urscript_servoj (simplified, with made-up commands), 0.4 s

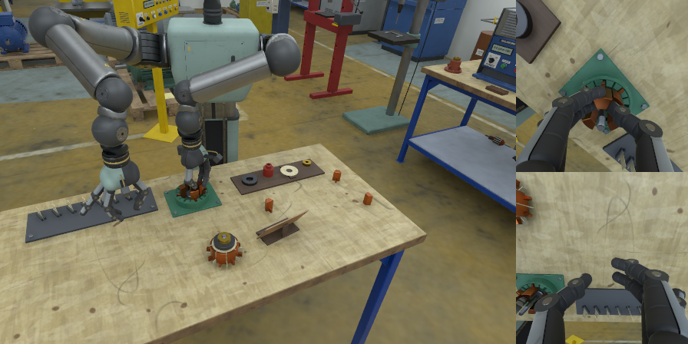R joints 120 34 -130 91 -67 23 -149, 584 -270 157, 0 -1 -100, 37 -93 1, 30, tips 0 -24 145, 23 22 146, 0 23 146, -23 102 130. L joints 105 -7 -110 100 -68 14 -15, 387 -87 82, -5 5 -100, 85 -52 -6, 12, tips 0 15 144, 23 -5 146, 0 -14 146, -23 -78 145. Torso joints 748. Base. Camera 1311 -75 771, -80 17 -57, 17 98 5
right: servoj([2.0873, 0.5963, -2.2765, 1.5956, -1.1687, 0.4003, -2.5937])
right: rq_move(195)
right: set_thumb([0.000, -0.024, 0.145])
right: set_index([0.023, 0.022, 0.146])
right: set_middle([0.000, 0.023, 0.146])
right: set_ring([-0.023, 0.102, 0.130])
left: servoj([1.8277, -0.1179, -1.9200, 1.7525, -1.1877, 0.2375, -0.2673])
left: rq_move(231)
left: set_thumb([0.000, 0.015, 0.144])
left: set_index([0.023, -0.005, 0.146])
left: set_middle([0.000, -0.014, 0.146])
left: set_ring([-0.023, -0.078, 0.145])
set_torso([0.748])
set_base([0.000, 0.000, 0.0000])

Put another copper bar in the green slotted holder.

right: servoj([2.0868, 0.5959, -2.2767, 1.5946, -1.1686, 0.4007, -2.5943])
right: rq_move(196)
right: set_thumb([0.000, -0.025, 0.145])
right: set_ring([-0.023, 0.102, 0.129])
left: servoj([1.8289, -0.1186, -1.9191, 1.7522, -1.1890, 0.2392, -0.2672])
left: rq_move(225)
left: set_thumb([0.000, 0.017, 0.144])
left: set_index([0.023, -0.006, 0.146])
left: set_middle([0.000, -0.016, 0.146])
